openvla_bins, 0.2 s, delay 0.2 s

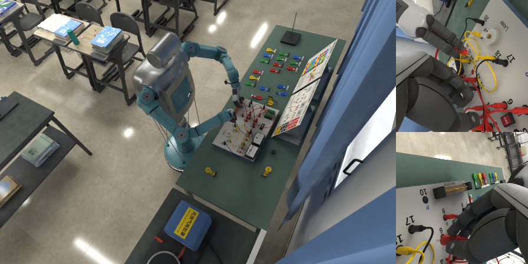R 253 -83 1742, 51 49 71, 9 -85 52, 5, tips 16 35 124, 24 54 125, 7 56 126. L 306 -196 1788, 55 55 63, 26 -83 50, 18, tips 15 -30 124, 24 -63 126, 6 -64 125. Base. Camera 1607, -12 -53 -84

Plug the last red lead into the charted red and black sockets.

126 113 153 126 114 109 0 128 128 128 128 128 128 128 128 128 128 104 139 129 128 128 49 128 128 128 128 128 128 128 128 128 128 128 128
